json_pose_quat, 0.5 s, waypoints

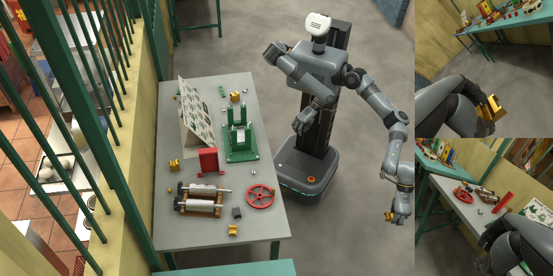R 374 87 116, 18 -5 -98, 87 -46 19, 19, tips 17 29 123, 25 64 125, 6 64 124, -14 64 121. L 613 633 82, 0 0 -100, -91 -42 0, 28, tips 17 -25 123, 26 -70 124, 6 -69 124, -14 -43 56. Base. Camera 1690 555 1547, -52 -45 -73, -57 81 -9
{"right": {"position": [0.374, 0.087, 0.116], "rotation": [0.070, 0.851, 0.517, 0.066], "gripper": 0.019, "thumb": [0.017, 0.029, 0.123], "index": [0.025, 0.064, 0.125], "middle": [0.006, 0.064, 0.124], "ring": [-0.014, 0.064, 0.121]}, "left": {"position": [0.613, 0.633, 0.082], "rotation": [0.002, -0.843, 0.539, 0.000], "gripper": 0.028, "thumb": [0.017, -0.025, 0.123], "index": [0.026, -0.070, 0.124], "middle": [0.006, -0.069, 0.124], "ring": [-0.014, -0.043, 0.056]}, "base": [0.000, 0.000, 0.000]}

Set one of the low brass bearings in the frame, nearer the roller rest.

{"right": {"position": [0.367, 0.087, 0.119], "rotation": [0.072, 0.850, 0.517, 0.069], "index": [0.025, 0.065, 0.125], "middle": [0.006, 0.065, 0.124]}, "left": {"position": [0.607, 0.634, 0.088], "rotation": [0.004, -0.843, 0.538, -0.004], "gripper": 0.013, "thumb": [0.021, -0.056, 0.111], "index": [0.025, -0.053, 0.119], "middle": [0.006, -0.053, 0.118], "ring": [-0.013, -0.043, 0.057]}, "base": [-0.077, 0.000, 0.003]}
